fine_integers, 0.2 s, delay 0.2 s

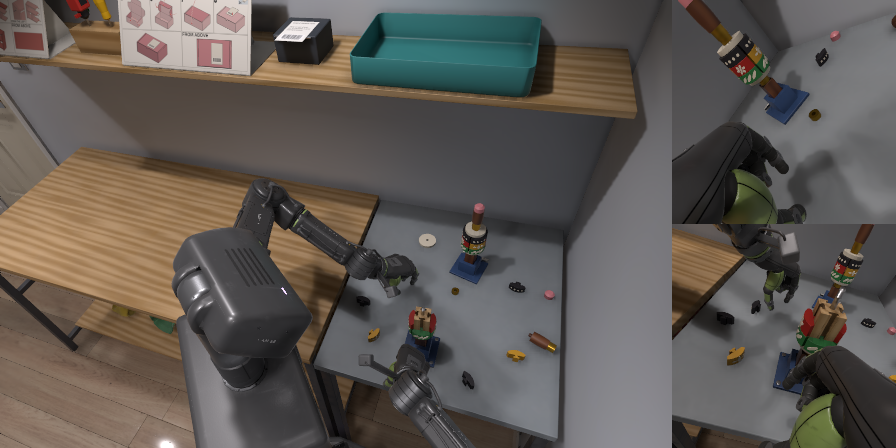R 302 89 877, -23 28 -93, 78 62 0, 39, tips 14 10 125, 15 84 125, 6 44 74, -10 40 66, -22 39 59. L 456 317 834, 12 1 -99, -98 -16 -12, 21, tips 15 -21 124, 15 -72 125, 7 -43 74, -10 -40 65, -21 -39 59. Base. Camera 98 -343 1889, 19 67 -72, 92 -37 -11
30238,8853,87722,-12116,-25219,-2286,3893,1444,995,12474,1486,8417,12548,637,4357,7430,-977,4008,6569,-2159,3909,5921,45626,31697,83417,-23244,19810,-1319,2117,1522,-2144,12415,1524,-7204,12519,663,-4316,7408,-978,-4041,6517,-2123,-3898,5915,0,0,0

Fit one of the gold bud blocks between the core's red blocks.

28929,17012,82312,-15162,-21614,-4431,3925,1457,965,12475,1489,8434,12549,638,4359,7382,-978,4012,6556,-2088,3908,5893,52118,35645,83104,-27622,12606,-3295,2179,1533,-2129,12417,1525,-7162,12516,661,-4323,7426,-980,-4041,6591,-2125,-3899,6011,-1,-3,0
